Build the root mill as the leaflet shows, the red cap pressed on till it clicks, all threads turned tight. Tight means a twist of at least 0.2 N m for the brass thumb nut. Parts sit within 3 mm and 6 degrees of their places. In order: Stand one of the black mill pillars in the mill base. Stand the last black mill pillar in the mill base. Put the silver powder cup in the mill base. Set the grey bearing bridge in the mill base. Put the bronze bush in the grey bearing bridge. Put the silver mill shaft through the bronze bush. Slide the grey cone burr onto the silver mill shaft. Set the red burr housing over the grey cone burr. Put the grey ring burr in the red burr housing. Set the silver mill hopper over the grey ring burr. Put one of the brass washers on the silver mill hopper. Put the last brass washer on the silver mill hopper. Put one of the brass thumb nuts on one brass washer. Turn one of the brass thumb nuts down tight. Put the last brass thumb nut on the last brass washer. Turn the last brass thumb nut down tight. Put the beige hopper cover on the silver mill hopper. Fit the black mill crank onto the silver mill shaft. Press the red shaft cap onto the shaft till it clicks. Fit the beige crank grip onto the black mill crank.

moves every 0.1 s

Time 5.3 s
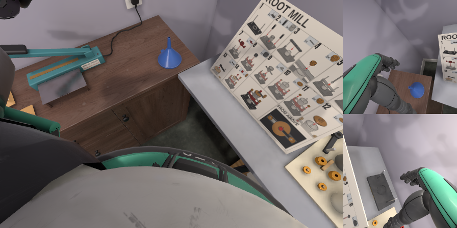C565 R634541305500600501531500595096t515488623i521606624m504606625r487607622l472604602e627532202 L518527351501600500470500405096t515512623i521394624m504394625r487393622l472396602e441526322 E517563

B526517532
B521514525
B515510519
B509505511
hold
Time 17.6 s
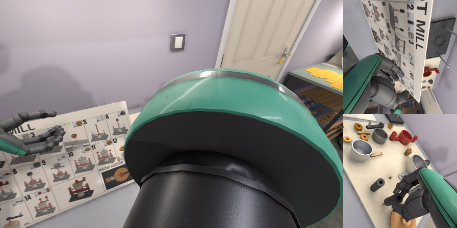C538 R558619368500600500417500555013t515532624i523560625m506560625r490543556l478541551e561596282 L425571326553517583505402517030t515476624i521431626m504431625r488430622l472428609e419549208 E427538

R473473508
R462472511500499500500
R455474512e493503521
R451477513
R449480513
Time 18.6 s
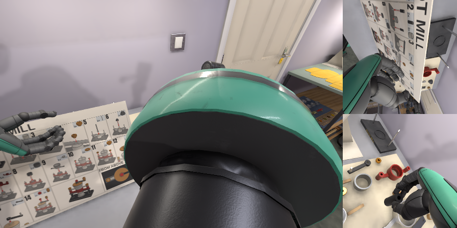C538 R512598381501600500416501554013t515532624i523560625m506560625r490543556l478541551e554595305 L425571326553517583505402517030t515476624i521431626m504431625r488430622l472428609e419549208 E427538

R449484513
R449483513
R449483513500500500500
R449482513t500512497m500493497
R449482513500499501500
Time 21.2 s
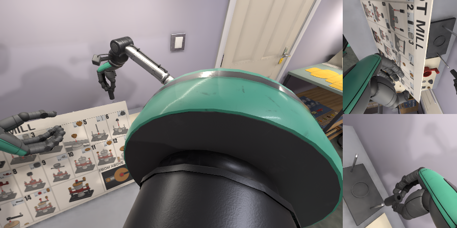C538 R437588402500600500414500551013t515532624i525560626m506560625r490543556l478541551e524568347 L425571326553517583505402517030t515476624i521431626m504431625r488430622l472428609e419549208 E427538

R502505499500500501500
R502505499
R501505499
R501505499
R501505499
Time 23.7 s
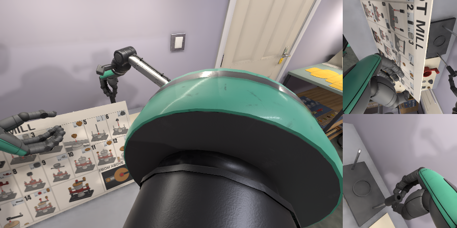C538 R438594401497600503414496551013t516532624i524560625m506560625r490543556l478541551e527573344 L425571325553517583505402517030t515476624i521431626m504431625r488430622l472428609e419549208 E427538

R499508501499500499500
R499511502497500499500
R499515502497500499500
R500520501
R500524500
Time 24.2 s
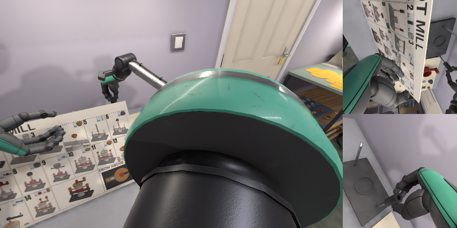C538 R437603401499600499414499551013t516532624i524560625m506560625r490543556l478541551e526574344 L425571325553517583505402517030t515476624i521431626m504431625r488430622l472428609e419549208 E427538

R500527500
R500528500
R500527499t500512496
R500525499
R500522500
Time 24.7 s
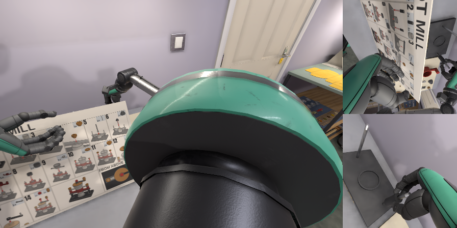C538 R437617401499600499414499551013t515532624i524560625m506560625r490543556l478541551e526579340 L425571325553517583505402517030t515476624i521431626m504431625r488430622l472428609e419549208 E427538

R500519500
R500515500
R500512499
R500508500
hold
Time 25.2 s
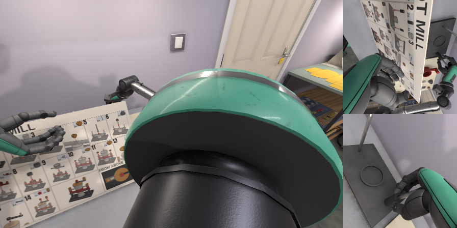C538 R437624401499600499414499551013t515532624i524560625m506560625r490543556l478541551e525581339 L425571325553517583505402517030t515476624i521431626m504431625r488430622l472428609e419549208 E427538

hold
hold
Rt500506498i500497499m500496498
Rt500499500i500499500m500499500
Ri500501500m500501500
Rt500499500i500502500m500502500
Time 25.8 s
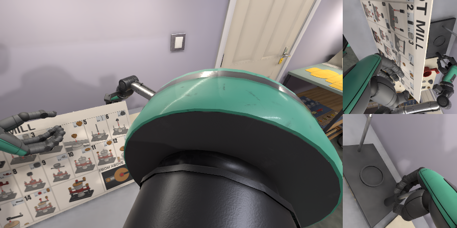C538 R437623401499600499414499551016t515529624i524560625m506560625r490543556l478541551e525581339 L425571325553517583505402517030t515476624i521431626m504431625r488430622l472428609e419549208 E427538

Rt500499500i500503500m500503500
Rt500498500i500503500m500503500
Rt500493500i500508500m500508500r500499504l500499502
Rl501498505
Rt500497500r501497504l500499504
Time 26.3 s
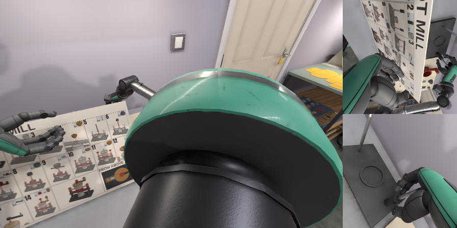C538 R437623401499600499414499551030t515524624i524569625m506568625r490542559l478540554e525581339 L425571326553517583505402517030t515476624i521431626m504431625r488430622l472428609e419549208 E427538

Rr500499505
Rr500499505l500500502
Rr500500504
hold
Rr500500501l501500502
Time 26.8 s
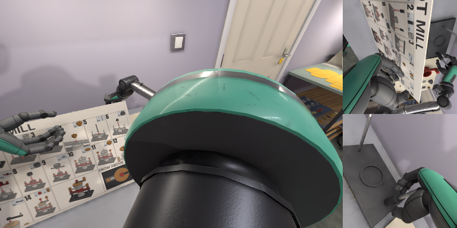C538 R437623401499600499414499551032t515523624i524570625m506570625r490540565l478540557e525581339 L425571326553517583505402517030t515476624i521431626m504431625r488430622l472428609e419549208 E427538

R500496499m500501500
R500490499
R500480500l500499501
R500470500
R500463500
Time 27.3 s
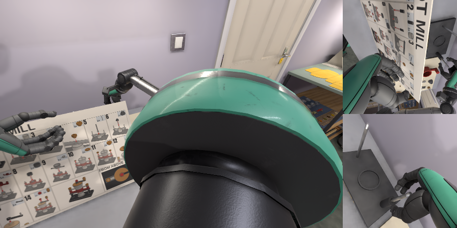C538 R437614401499600500414499551032t515523624i524570625m506571625r490540566l479539559e526579340 L425571326553517583505402517030t515476624i521431626m504431625r488430622l472428609e419549208 E427538

R500461500
R504462498
R510465496
R522471491500502500500
R536478487500503500500
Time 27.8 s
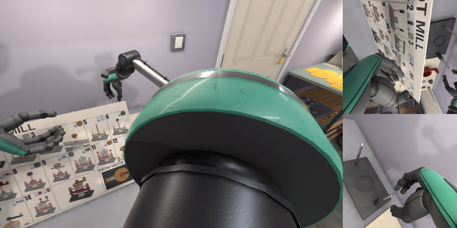C538 R443597399498600500415498553032t515524624i524570625m506571625r490540566l478539559e530575342 L425571325553517583505402517030t515476624i521431626m504431625r488430622l472428609e420549208 E427538

R547488482499505499500
R552497481499505499500
R554503480499506499500
R554506481500506499500
R554508481500506499500
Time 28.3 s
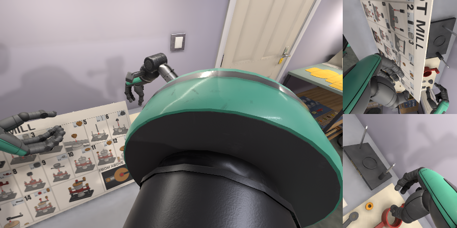C538 R470596389498600501421498561032t515524624i524570625m506571625r490540566l478539559e545585328 L425571325553517583505402517030t515476624i521431626m504431625r488430622l472428609e419549208 E427538

R554509480499505499500
R555510480499505499500
R554510481499506499500
R554509481499506499500
R554508481499506499500
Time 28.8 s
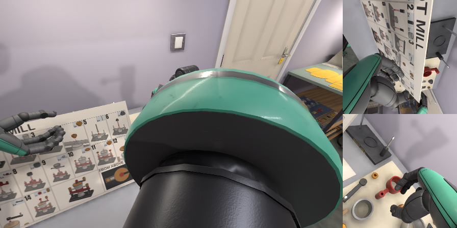C538 R498600379499600500428499569032t515524624i524570625m506571625r490540566l478539559e557593306 L425571326553517583505402517030t515476624i521431626m504431625r488430622l472428609e419549208 E427538

R554509481499505499500
R554509481500505499500
R555510481500506499500
R554511481499506499500
R553514482499506500500
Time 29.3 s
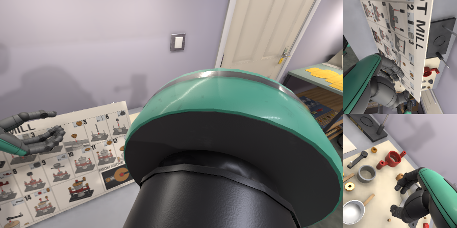C538 R525605369500600500435500576032t515524624i524570625m506571625r490540566l478539559e563593283 L425571326553517583505402517030t515476624i521431626m504431625r488430622l472428609e419549208 E427538

R552517482499506500500
R547522483500505500500
R541527486500503499500
R529527490500502499500
R515522495
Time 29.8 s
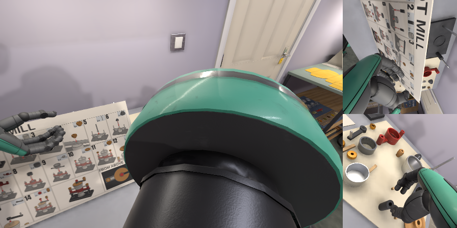C538 R545618362500600500440500580032t515524624i524570625m506571625r490540566l478539559e562592265 L425571326553517583505402517030t515476624i521431626m504431625r488430622l472428609e419549208 E427538

R505514498
hold
R500501500
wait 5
R499500501
hold
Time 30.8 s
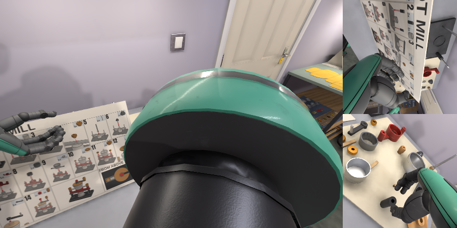C538 R546620362500600500440500580032t515524624i524570625m506571625r490540566l478539559e561593264 L425571326553517583505402517030t515476624i521431626m504431625r488430622l472428609e419549208 E427538

R500500500
hold
hold
R501502500
R501506500
R501511500
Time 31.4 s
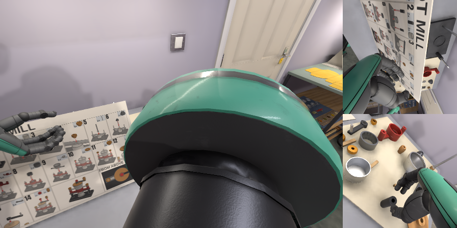C538 R546621362500600500440500580032t515524624i524570625m506571625r490540566l478539559e561593264 L425571326553517583505402517030t515476624i521431626m504431625r488430622l472428609e419549208 E427538

R501514500e502498496
R501513500e506494496
R501509499e507493497
hold
hold
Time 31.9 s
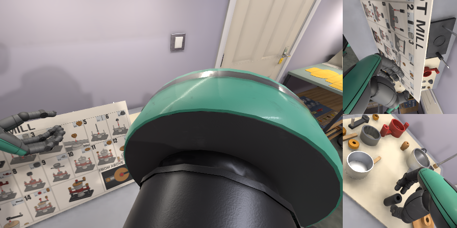C538 R547627362500600500440500580032t515524624i524570625m506571625r490540566l478539559e563591262 L425571326553517583505402517030t515476624i521431626m504431625r488430622l472428609e419549208 E427538

hold
Rt500502500i500497500m500498500
R500500500t500504500i500495500m500496500e503497500
Ri500495500m500496500e506494499
Rt500503500i500495500m500496500
Rt500503500i500495500m500496500
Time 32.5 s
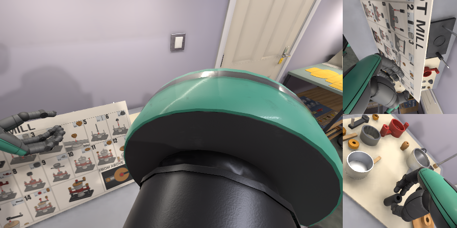C538 R547627362500600500440500580022t515528624i524563625m506566625r490540566l478539559e564589262 L425571326553517583505402517030t515476624i521431626m504431625r488430622l472428609e419549208 E427538

Ri500495500m500496500
Rt500503500i500494500m500496500
Rt500499500i499496500m500496500
Ri499500499m500496500
R500500500m500496500
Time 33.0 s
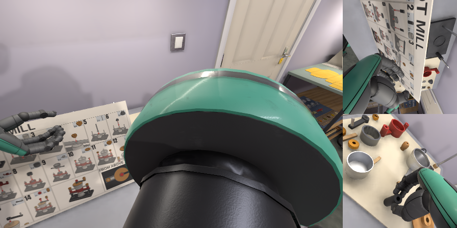C538 R547627362500600500440500580017t515527624i524560625m506559625r490540566l478539559e564589262 L425571326553517583505402517030t515476624i521431626m504431625r488430622l472428609e419549208 E427538

Rm500496500
Rm500495500
Rt500505499i500499500m500499499
Rt500508499i500497500r500500497l501501498
Rm500500499
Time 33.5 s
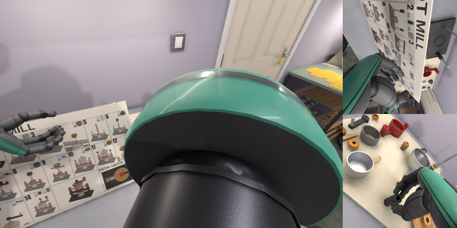C538 R547627362500600500440500580015t515529624i524560626m506558625r490540564l479539558e564589262 L425571326553517583505402517030t515476624i521431626m504431625r488430622l472428609e419549208 E427538

Ri499496499m500497499r500500497l501500497e504497500
Rt501507498i499495498m500495498r500500497l500500498e507493499
Rt501509498l500500498
Rr500500497l500500498e507492499 L500499500
Rl501501498e509491499
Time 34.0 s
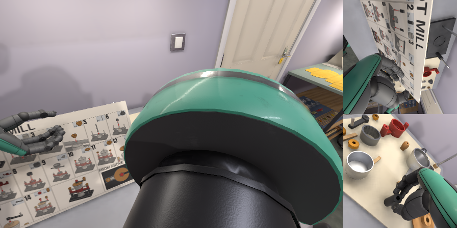C538 R547627362500600500440500580014t515530624i524560625m506557625r490540560l479540555e567587262 L425571326553517583505402517030t515476624i521431626m504431625r488430622l472428609e419549208 E427538

Rr500501497l501501498e509491500
Re507492500
R499499500r500501498l500500498e507492500
R500497500e507491500
R500495500e508490501
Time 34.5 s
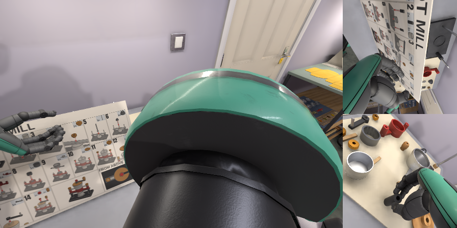C538 R547626362500600500440500580014t515530624i524560625m506557625r490541557l479540552e571582261 L425571326553517583505402517030t515476624i521431626m504431625r488430622l472428609e419549208 E427538

R500490499r499501499l500501499e509488501
R499488499e510487501
R500488500e509488501
R500491500t502510497i499494498m500495498r500502499e508489502
R500495500499501501500t502512497e505493501
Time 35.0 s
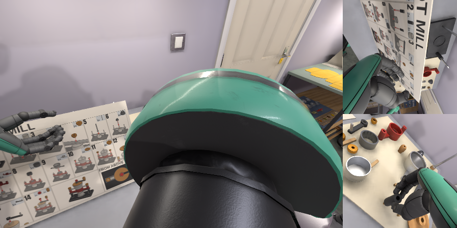C538 R547621362500600500440500580014t515530624i524560625m506557625r490543556l478541551e576576262 L425571326553517583505402517030t515476624i521431626m504431625r488430622l472428609e419549208 E427538

Rt502513496i499493498m499494497
R500500500500500500500
hold
R500498499
R498493500e504494501
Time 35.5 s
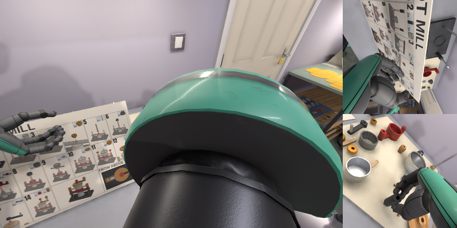C538 R547621362500600500440500580013t516531624i524560625m505557625r490543556l478541551e576576262 L425571326553517583505402517030t515476624i521431626m504431625r488430622l472428609e419549208 E427538

R495487500e507490503
R484480502500499500500e508491508
R473474503e505497514
R461472505499498500500e497513522
R454474507499497500500e486531530
